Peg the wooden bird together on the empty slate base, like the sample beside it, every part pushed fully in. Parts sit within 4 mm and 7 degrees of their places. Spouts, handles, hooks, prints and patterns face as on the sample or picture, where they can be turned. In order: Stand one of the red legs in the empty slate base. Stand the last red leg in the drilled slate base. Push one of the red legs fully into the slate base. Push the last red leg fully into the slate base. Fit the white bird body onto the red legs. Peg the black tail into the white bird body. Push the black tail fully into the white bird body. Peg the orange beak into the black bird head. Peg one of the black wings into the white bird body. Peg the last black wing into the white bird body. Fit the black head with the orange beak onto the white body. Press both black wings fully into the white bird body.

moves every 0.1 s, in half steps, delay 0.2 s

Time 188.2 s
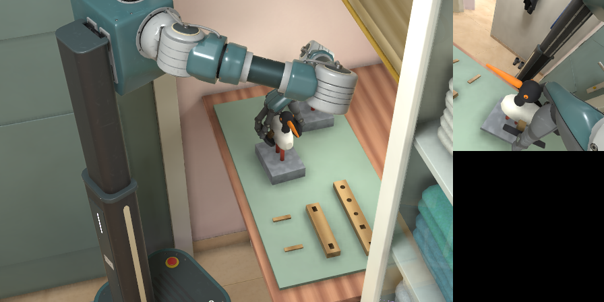C544 R530835617502600492405500469096t514485622i524605624m506606625r490540563l479539557e552754560

R497500499t499511504m500496501
R499502496t498510503
R499512496m500495501
R497518497t500507502i499494502m500494500
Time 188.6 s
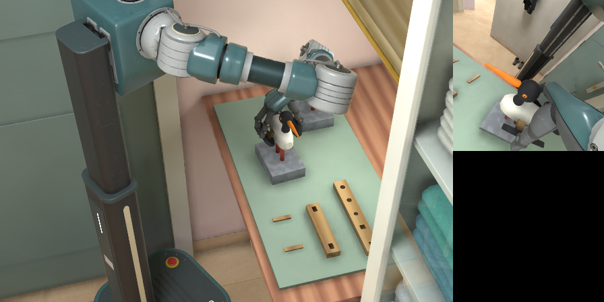C544 R530835617502600492405500469096t515486622i525605625m506606625r490540563l479539557e552754561

R497512497
R497504499
Rt500509503m501495501
hold
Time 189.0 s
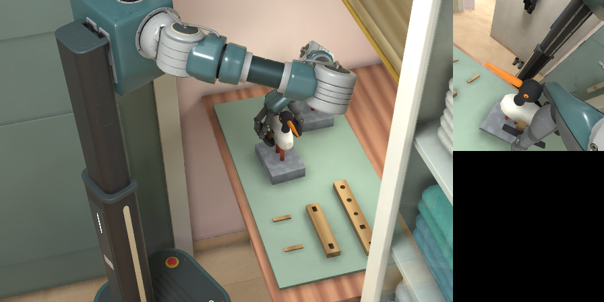C544 R530836617502600492405500469096t515485622i524605625m506606625r490540563l479539557e552754560

hold
Ri499495502m500495501
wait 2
R497500499
R497496497
R498498494
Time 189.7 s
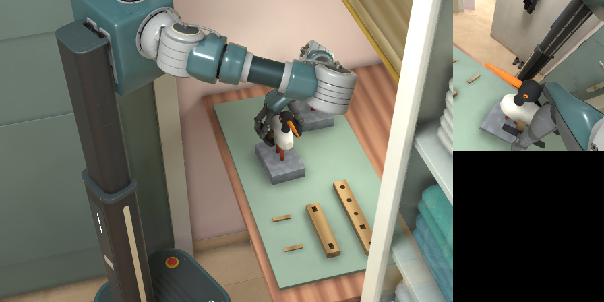C544 R530836617503600492405500469096t515485622i524605625m506606625r490540563l479539557e552754560

R500504494
R499510496t501509503
R497512503t502509503
R496508506
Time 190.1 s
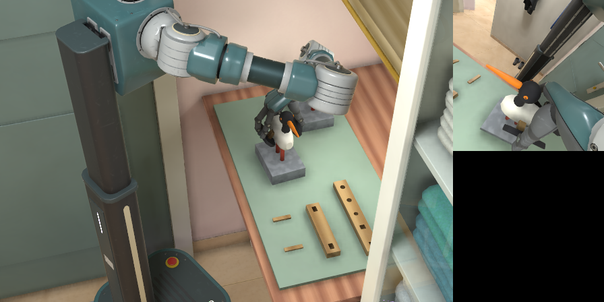C544 R530835617502600492405500469096t513485622i524604625m506605625r490540563l479539557e552754560

R496502506
R496500501t499510503
R497500499t499509503
R499510496
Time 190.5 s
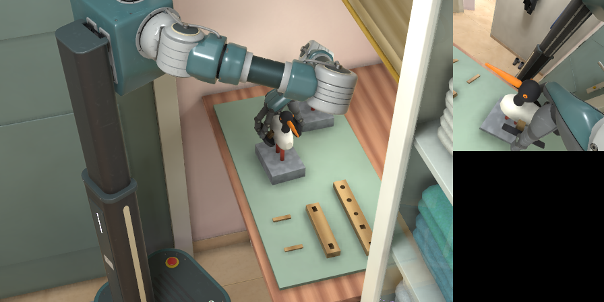C544 R530835617502600492405500469096t515485622i524604625m506605625r490540563l479539557e552754561

R497520497
R497514499
R499506498t500511504
R499504498t500512504
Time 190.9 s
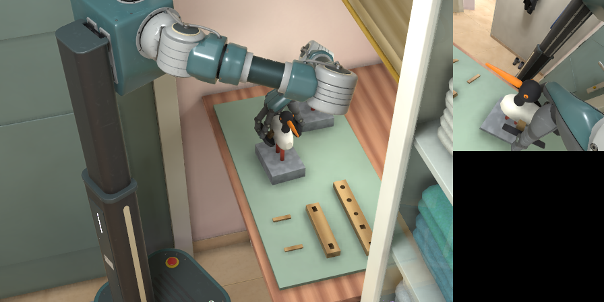C544 R530836617502600492405500469096t515484622i524605625m506605625r490540563l479539557e552754560

hold
Rt501509503
hold
hold
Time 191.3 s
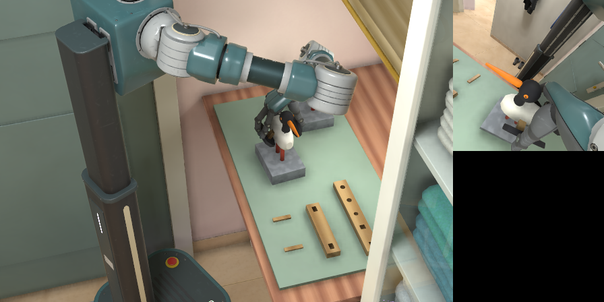C544 R530836617503600492405500469096t515485622i524605625m506605625r490540563l479539557e552754560

hold
hold
hold
hold
hold
hold
hold
Ri500495502
hold
hold
Rt500509503i499494502
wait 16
Rt500508503
hold
hold
hold
Rt501509503
hold
hold
Ri499494502
hold
hold
hold
hold
hold
hold
hold
Ri500493502
hold
hold
Rm500495501
hold
Ri499493502
hold
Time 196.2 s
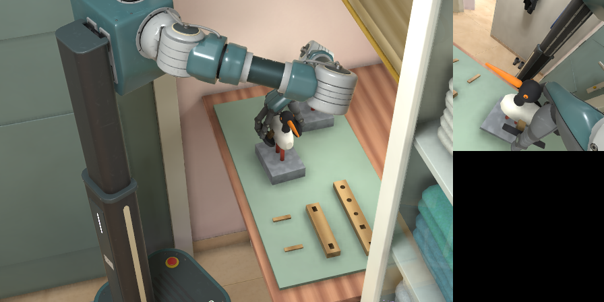C544 R530836617502600492405500469096t515485622i524605625m506605625r490540563l479539557e552754560

Rm501495501
hold
Rt500508503
Rm500495501
hold
Ri499494502
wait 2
R497504499498502501500
R497502499497502503500
R497502499498500505500i499493502
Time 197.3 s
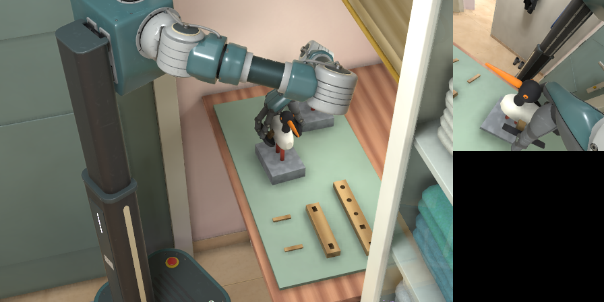C544 R530836617503600492405500469096t514484622i524605625m506605625r490540563l479539557e552754560

R497500499498500505500
R497498499498500505500i499494502
R496498499498500505500
R496498499498500505500i500496501
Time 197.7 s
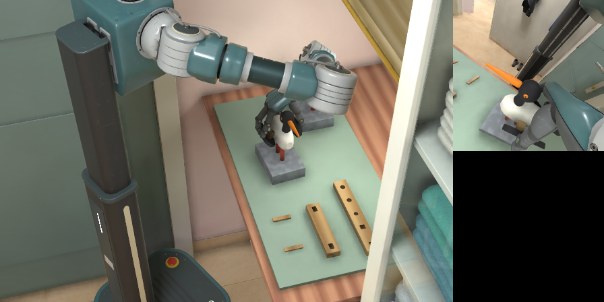C544 R530835617500600490405497469096t515486622i524603625m506604626r490540563l479539557e552754561

R495498498498500505500i500499500
R495498498498500507500t500508503m500499500
R495498498498500507500
Ri500501500
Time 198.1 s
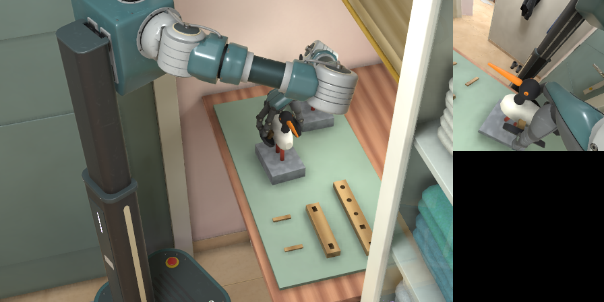C544 R531835617496599489405493469096t515489623i523599626m506601626r490540563l479539557e552755561

hold
R493502498
hold
hold
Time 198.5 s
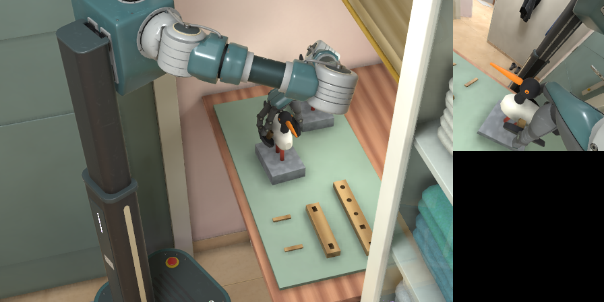C544 R531834617495599489405491470095t514491624i523600626m506601626r490540563l479539557e552755562

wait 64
R498498501500500500500
hold
R496500499t501507502i500498501m500498500
Ri500497501m500497500l500500499
R498498501500500500500
Ri500499500m500499500
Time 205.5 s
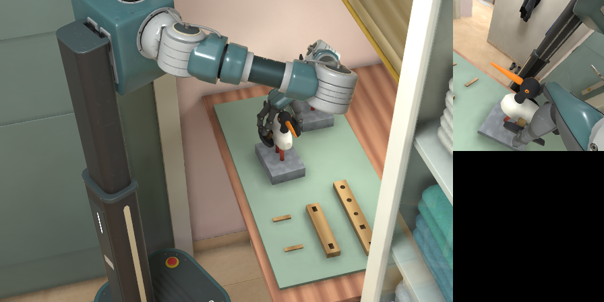C544 R531834617495599489405492470091t515493625i523599627m506600626r490540563l479539557e552755562

R496500499t500505501
hold
Rt500504501i500502499
Rt500505502i500502499m500499500
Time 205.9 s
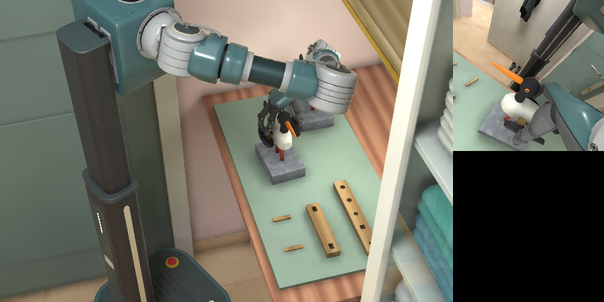C544 R531834617495599489405492470086t515495625i523594628m506598626r490540563l479539557e552755562

Rt500507502m500498500r500501499
Rt500506501i501505498m500500499r500501500
Rt501500500i501510498m500504500r500500502l500500502
Rt500493498i501513496m500509499
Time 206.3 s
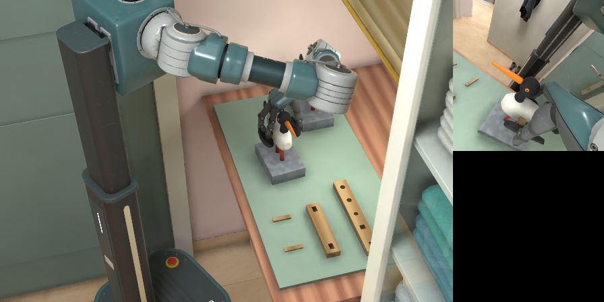C544 R531834617495599489405492470084t515495625i523591628m506597626r490541563l479539557e552755562

Rt500492498i500512497r500500502
Rt500493498r500500502l500500502
Rt500497499m500502500
hold
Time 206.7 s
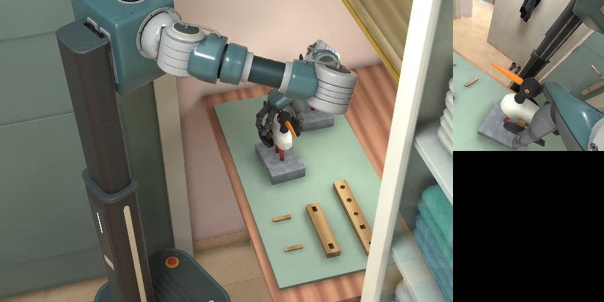C544 R531834617495599489405492470096t515489623i523603625m506605625r490541565l478539559e552755562

hold
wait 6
R498486501499500503500
R498474501
R494458502501500496500
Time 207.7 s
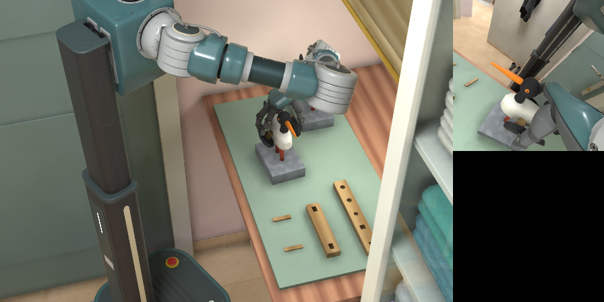C544 R531834617495599489405492470096t515487623i523606624m506607625r490541566l478539560e552755562

R489452500502500489500t500508501i500494501m500497500
R480462497505500479500t500510501i500492501m500491500
R472482493508500469500t500509501i500493501m500488500
R467496491510500462500t500505500i500495500m500495500
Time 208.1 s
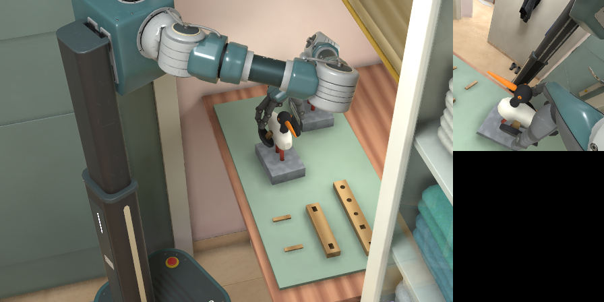C544 R530827617497599490405494469096t515490623i523604625m506606625r490541566l478539560e552751560

R467500491511500460500t500504500i500499500
R467502491512500462500t500507501i500497500m500498500r500500499l501500499
R469504490510500462500t500500501i500499500r500499500l501500500
R469504490510500462500t500498500
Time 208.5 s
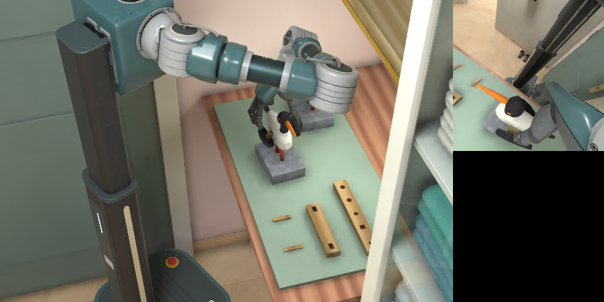C544 R526825616521598496407519470082t515499624i523596625m506597625r490541566l478539560e552748555

R469506492510498462500
R471510491512498462500
R476514492512500462500r500501500
R479518495512500462500e501526527
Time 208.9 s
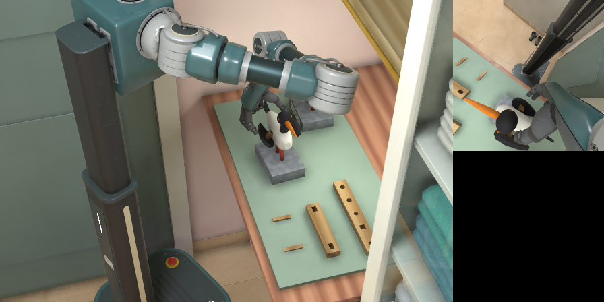C544 R521825614546589503415545472080t515500624i523594625m506594625r490540566l479539560e552749555

R482522496512500462500e500532536
R484524497514500461500e496540537
R489526498513500464500e493546534
R498524501510500473500e494534524
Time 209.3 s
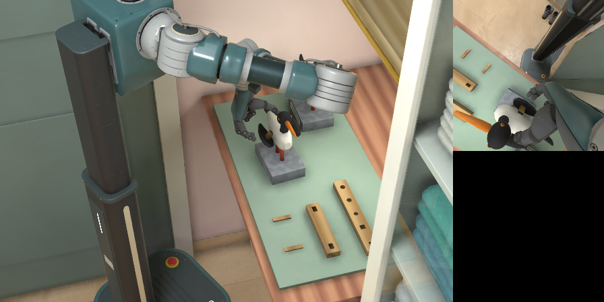C544 R518829613568573510431568476080t515499624i523595625m506594625r490540566l479539560e552754561

R508522506507500483500
R513514506
R508510504502500495500
R503504501
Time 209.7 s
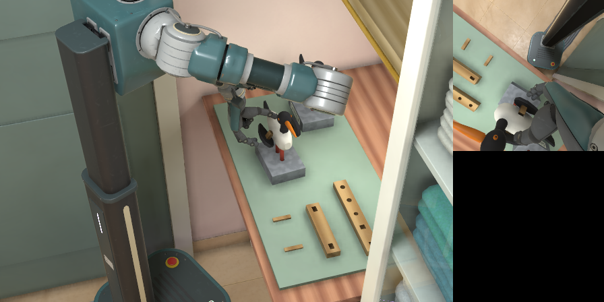C544 R518833614581557514445582481080t515499624i523595625m506594625r490540566l479539560e551761566

R498502501
hold
hold
R498498501
hold
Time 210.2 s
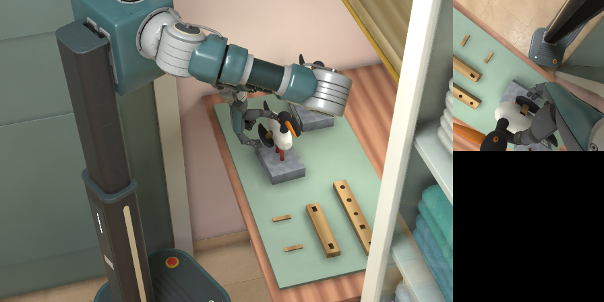C544 R520834614582555515447583482080t515499624i523595625m506594625r490540566l479539560e551762566

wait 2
R501496502
R506494504
R506492504
R503492503498498501500
R501492502498498505500
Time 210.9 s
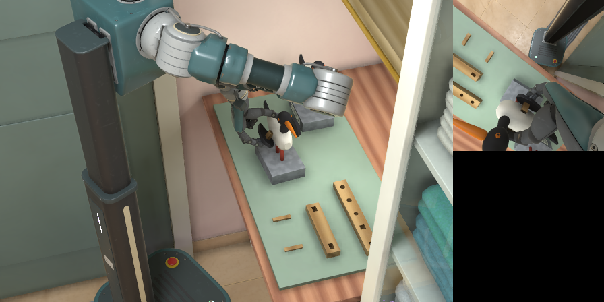C544 R521833614582555515447583482080t515499624i523595625m506594625r490540566l479539560e551761566

R501494502496500508500
R503494501496500512500
R503494501495500515500
R503494501493500517500
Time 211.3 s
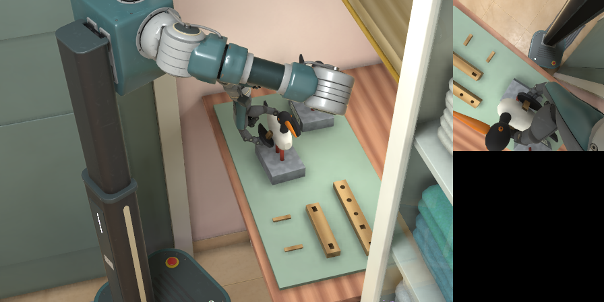C544 R522832615580559514444580480080t515499624i523595625m506594625r490540566l479539560e551759565

R501494502494500519500i501499500
R503492501494500519500
R503492501494500519500
R503494501493500517500i500498500m501499500
